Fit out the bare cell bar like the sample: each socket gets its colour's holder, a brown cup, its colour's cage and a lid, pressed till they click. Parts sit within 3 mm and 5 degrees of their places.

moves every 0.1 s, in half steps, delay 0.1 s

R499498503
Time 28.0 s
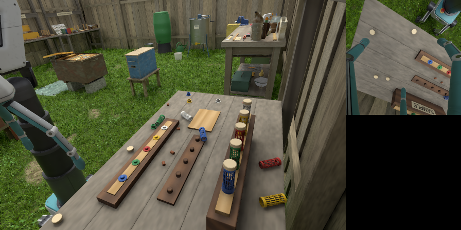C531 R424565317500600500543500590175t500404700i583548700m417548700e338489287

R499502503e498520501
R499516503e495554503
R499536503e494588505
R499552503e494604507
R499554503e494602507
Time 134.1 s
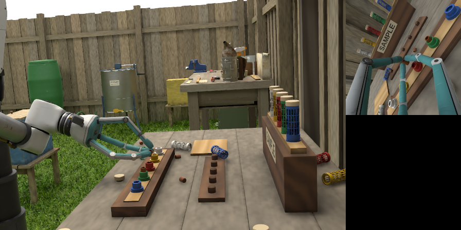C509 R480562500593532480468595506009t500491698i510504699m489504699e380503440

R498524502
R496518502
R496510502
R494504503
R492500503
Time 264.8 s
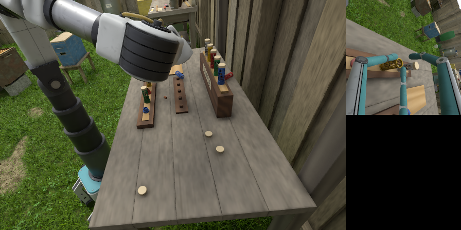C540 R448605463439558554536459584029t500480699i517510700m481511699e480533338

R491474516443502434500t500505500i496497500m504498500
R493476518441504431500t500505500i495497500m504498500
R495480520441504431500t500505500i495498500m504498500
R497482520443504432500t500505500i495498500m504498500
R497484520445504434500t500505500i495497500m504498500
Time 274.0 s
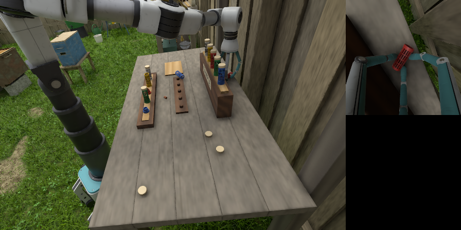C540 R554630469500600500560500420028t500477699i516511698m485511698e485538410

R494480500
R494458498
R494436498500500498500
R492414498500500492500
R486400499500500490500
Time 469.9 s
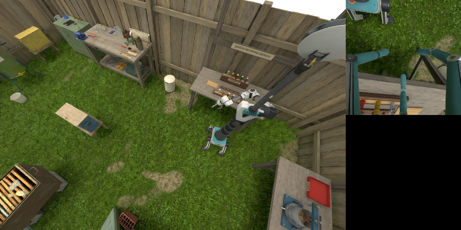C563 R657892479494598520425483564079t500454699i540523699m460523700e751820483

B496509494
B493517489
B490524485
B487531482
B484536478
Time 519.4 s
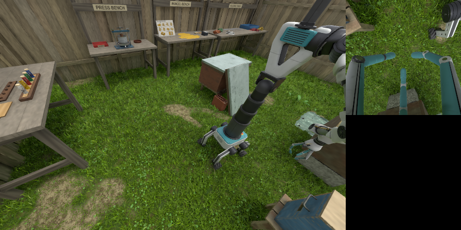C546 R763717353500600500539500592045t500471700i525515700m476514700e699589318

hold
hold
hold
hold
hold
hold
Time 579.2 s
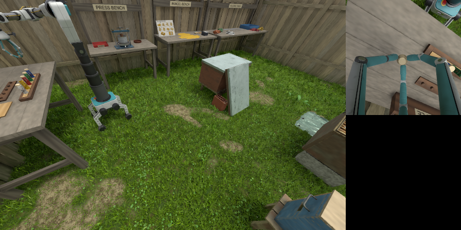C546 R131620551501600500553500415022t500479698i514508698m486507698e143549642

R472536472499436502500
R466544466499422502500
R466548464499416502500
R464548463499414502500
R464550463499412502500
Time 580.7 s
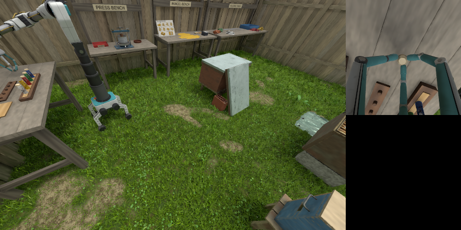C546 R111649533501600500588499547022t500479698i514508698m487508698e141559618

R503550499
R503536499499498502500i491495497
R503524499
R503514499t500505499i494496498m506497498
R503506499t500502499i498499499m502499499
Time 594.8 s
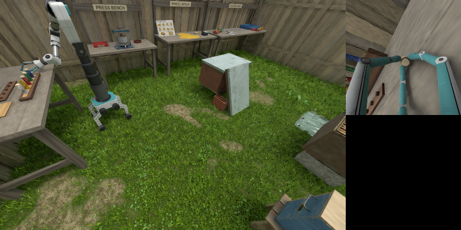C546 R117655544417529452525596515021t500487698i519509699m484507699e166588654

R502502501
Ri490498498
hold
hold
Rt500501500i495499499m505499499
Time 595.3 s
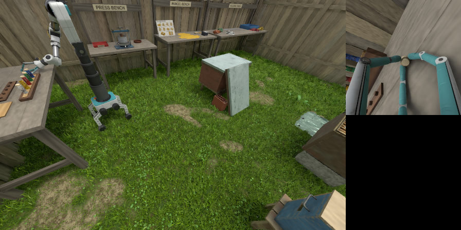C546 R117656544417530452525596515021t500487698i519509699m484507699e167588654

Rt500501500i500500499m500500501
R503496499t500499500i501501500m499501500
Rt500498500i501501500m499501500
Rt500497500i502501500m498502499
Rt500497500i502502500m498502500
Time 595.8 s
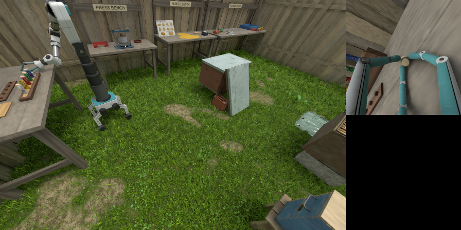C546 R117656544417530452526596515026t500485698i520509699m482508699e167588654

Rt500493500i504504500m496503500
Rt500492501i504504500m497503500
Ri504505500
Rt500497501i503505501
Ri503505501m500502501
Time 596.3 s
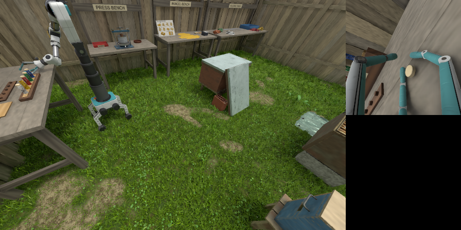C546 R117656544417530452525596515038t500476699i524512699m478511699e166588654

R502498501i502506501m500502501
R502498501
R502496501m500502500
Ri502505500
Ri502505500
hold
Rm500499500
Ri502504501
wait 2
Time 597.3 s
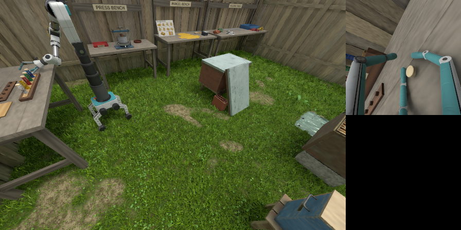C546 R117655544417530452525595515040t500475699i525515700m478513700e166588654

R502488501503500495500t500501500i499500500m502499500
R503476499508500486500t500499500i497499500m501500500
R503454499518500469500t500499500i496498500
R505440499528500452500
R507442500537500438500i499499500
R511452497541500431500t500501500
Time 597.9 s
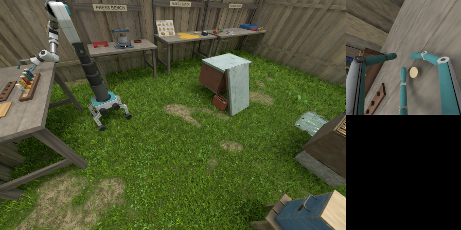C546 R117650544424548457541588524037t500475699i521513700m479513700e162579658

R513468498544498426500
R514480496545498424500e442428461
R511486497546498422500
R512490495544498421500
R512490495543500423500
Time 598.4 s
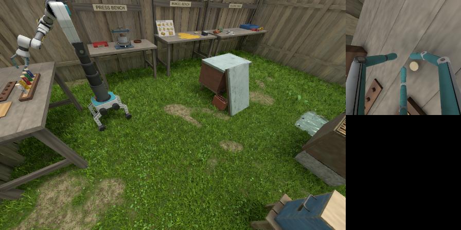C546 R119648545457587476575549544036t500476699i521513700m479513700e151567650

R512490495541500427500
R512490495533500440500
R512492495524500456500
R509494496515500474500
R507496500508500486500
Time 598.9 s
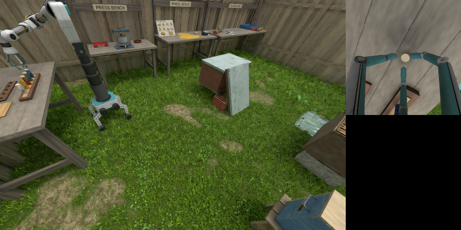C546 R123648546496600498586505550036t500476699i521513700m479513700e145563636

hold
hold
hold
hold
R503512499
R503526499
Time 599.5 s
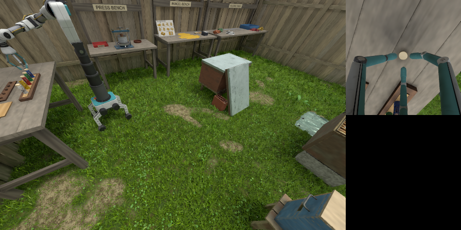C546 R123648546500600500586500550036t500476699i521513700m479513700e144563635

R502542501
R502550501
R502544501
R502532501t500503500i497498500m503498500
R503518499t500505500i495497500m505497500
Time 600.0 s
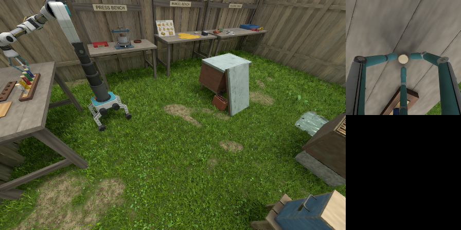C546 R123656546500600500586500550036t500476699i521513700m479513700e145566634

Rt500505500
Rt500505500i495497500m505497500
Rt500505500i495497500m505497500
Rt500501500i499499500m501499500
Rt500504498i494496497m506496497
Rt500509497i489493495m512493495
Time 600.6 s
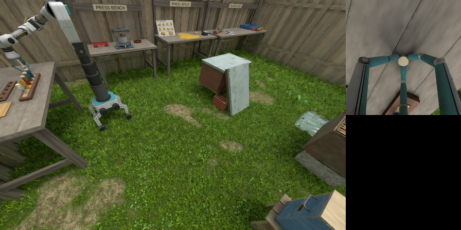C546 R123658546500600500586500550024t500481700i516509700m484510700e145567633

Rt500510497i487493495m513492495
R503490499
R506482497
R517464482i489493496
R535446465
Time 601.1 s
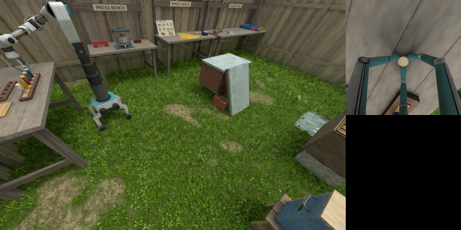C546 R123657546500600500586500550022t500482699i514509699m485509699e145566633

R557428438
R578416418
R591410405
R596406396
R599406396
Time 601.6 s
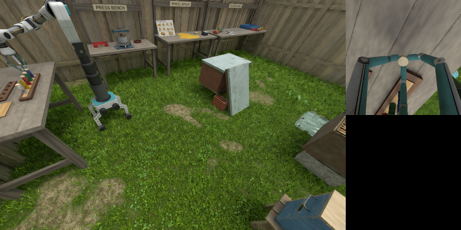C546 R135643533500600500586500550022t500482699i515508699m485509699e143565622

R600408394
R600414394e496482389
R603426391
R606446386
R611470382
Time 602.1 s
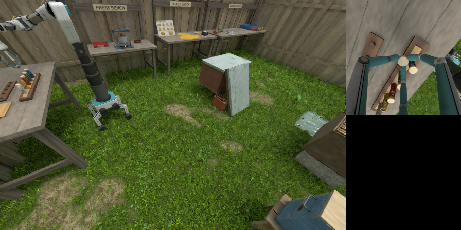C546 R154627512499600500587501550022t500482699i515508699m485509699e143563599

R615490380
R617502376
R617508376
R617510376
R615510380
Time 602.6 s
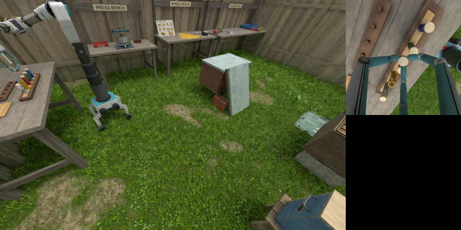C546 R175626488500600501586500550022t500482699i515508699m485509699e152565572

R607508385i488494496m511491496
R588506406
R566506432
R538502462
R520500482i490493496m513492495
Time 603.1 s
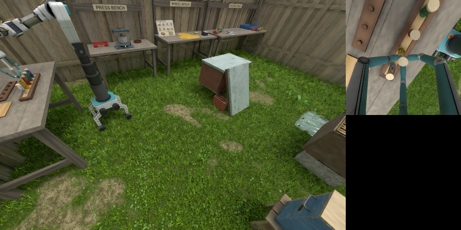C546 R193627469500600501586500550022t500482699i514509699m484508700e163565554

hold
hold
hold
R498506503
R490514508
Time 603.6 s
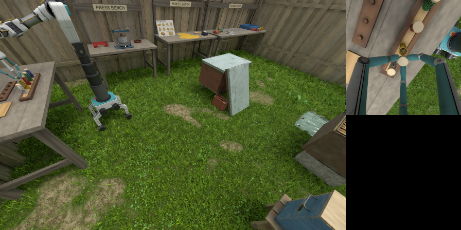C546 R194628467500600500586500550022t500482699i514508699m485509699e164565554

R484526511
R484532511
R489532507
R495528504
R499520502
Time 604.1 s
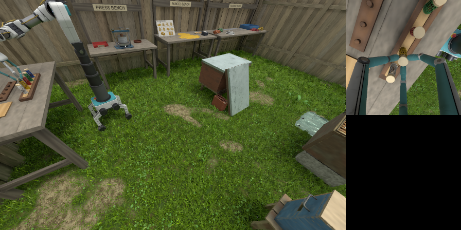C546 R191633469500600500586500550022t500482699i514508699m485509699e163568556

R502514501t500507498i492495498m509494497
Rt500502499i497498499m503498499
Rt500499500i501500500m499500500
Rt500499500i501501500m499501500
Rt500498500i502501500m499501500
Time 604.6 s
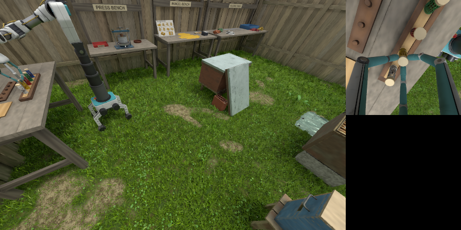C546 R191635469500600500586500550025t500481699i516509699m483509700e163568557

Rt500498500i502501500m498501500
Rt500495500i505503500m495502500
R503498499t500496500m496502500
hold
hold
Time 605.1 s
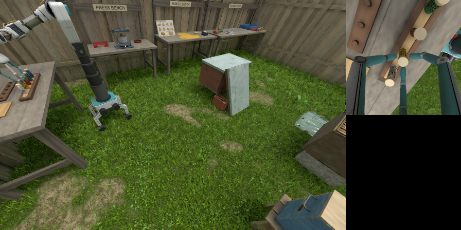C546 R191635469500600500586500550036t500475699i521512700m479512700e163568557

R503496499
R503490499
R503480499
R503468499500504500500
R505458499500512500500t500502500i498498500m503499500
R508460495500530500500t500504500i496497500m505498500
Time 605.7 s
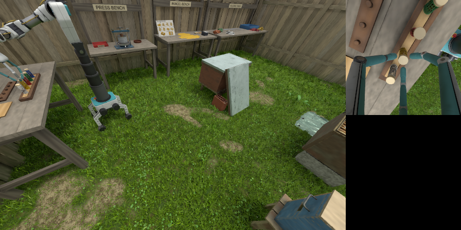C546 R191632469500600500587500549035t500476699i521512700m479512700e163567556

R512470491500548500500t500504500i496497500m505498500
R511482490500552500500t500504500i495498500m505497500
R510490492500546500500t500504500i495498500m504497500
R508496495500530500500t500504500i495498500m504497500
Rt500504500i496497500m505497500
